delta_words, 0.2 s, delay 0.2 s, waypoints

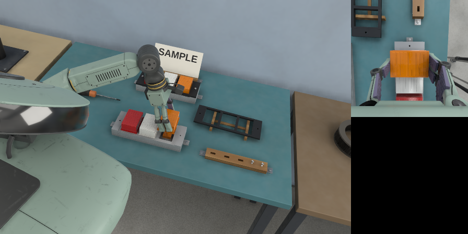R 52 794 791, 32 94 -8, -24 0 -97, 79. Base. Camera 894, 7 70 71, 100 -10 0

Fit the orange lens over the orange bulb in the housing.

R left 1 down 20 tipaway 0 close 4 B500500500
